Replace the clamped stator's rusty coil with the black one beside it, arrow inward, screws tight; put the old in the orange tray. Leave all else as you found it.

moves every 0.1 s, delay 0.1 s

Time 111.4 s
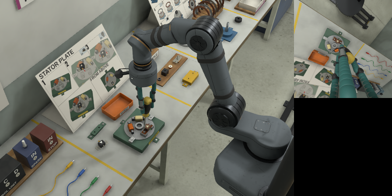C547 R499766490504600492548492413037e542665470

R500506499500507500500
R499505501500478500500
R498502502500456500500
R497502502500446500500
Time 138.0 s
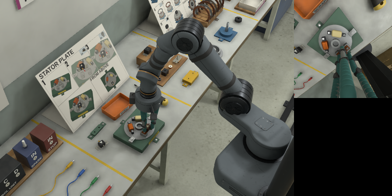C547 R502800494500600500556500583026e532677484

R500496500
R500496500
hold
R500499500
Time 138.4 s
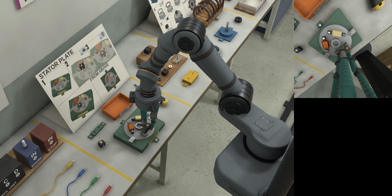C547 R502799494500600500556500583026e533676484

hold
hold
R500488500
R499478501
R495480506500501500500
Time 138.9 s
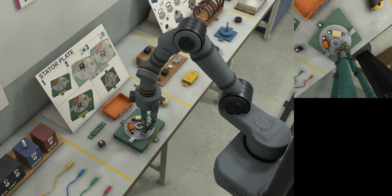C547 R502795494500600500556500583026e536673483

R489488513
R477495526499502500500
R467499537500503500500
R463501543500503500500
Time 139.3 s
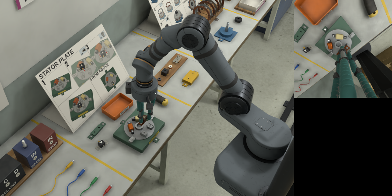C547 R495791502501600499558501582026e532677488

R461501544501503501500
R461500544501504502500
R462502544502504502500
R464511541502503501500
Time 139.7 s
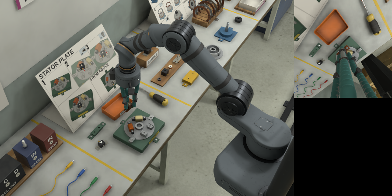C547 R478791520501600498562501578026e522692498

R468520535501502501500
R479524522
R490522511
R496512504
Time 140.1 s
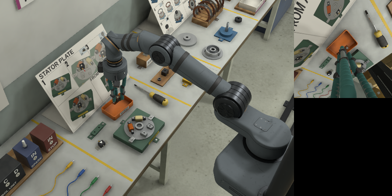C547 R467799532501600498564501577026e515710504

hold
hold
hold
R501504499
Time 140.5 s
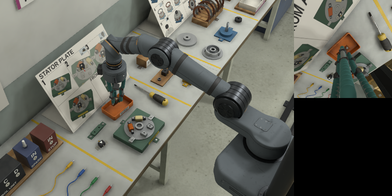C547 R467801533500600499564501577026e515710504

R501510498
R501516497501500500500
R501519497
R501516498
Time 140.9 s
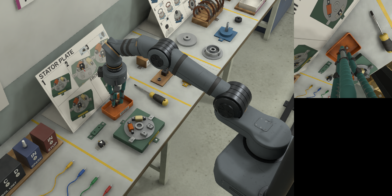C547 R467806532500600500564500577026e514712503

R501511499
R500506500
R500504500
hold
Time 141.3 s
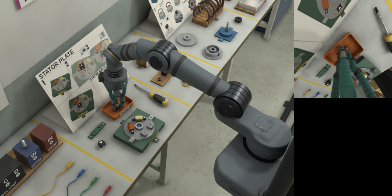C547 R467811531500600500564500577026e514714504

hold
R500501500
R500500499500500500510
hold
hold
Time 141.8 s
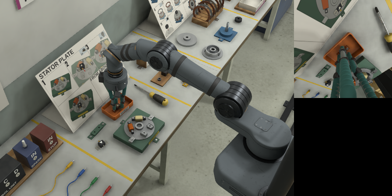C547 R467811531500600500564500577029e514713503

hold
R500499500
R500491500
R499482500500499500500
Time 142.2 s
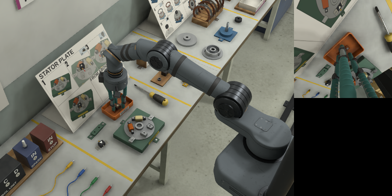C547 R467810531500600500564500577036e514712503

R499477496500493500500
R498478490500484500508
R495486483500471499500
R492495476500459499500
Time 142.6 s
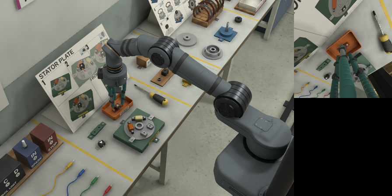C547 R466801528499600500550500587041e515706500

R490500472500453500500
R491501472500452500500
R492500472500452500500
R492500471500451500500
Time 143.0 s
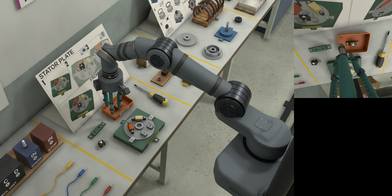C547 R463801517500600500483500598044e513704494

R491500472501451500500
R491500472501451499500
R491500471500452499500
R491500471500452500500
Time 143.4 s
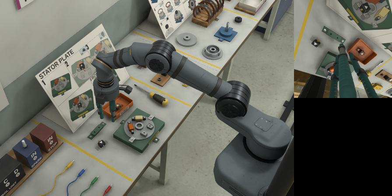C547 R459801504500600500421500561044e510703487

R492500472500451500500
R492500472500451500500
R491500472500452500500
R491500472500452500500
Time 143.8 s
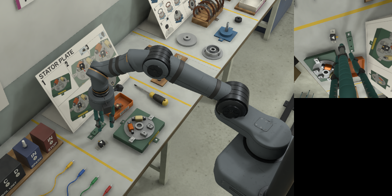C547 R456801492500600500400500493044e508703480

R492500474501455500500
R493501477501461500500
R495504486500475500500
R498507493500488500500
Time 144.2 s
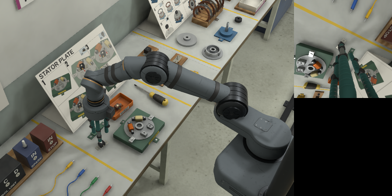C547 R453801482500600500423500436044e506704474

R499505498500496500500
R500502499
hold
hold
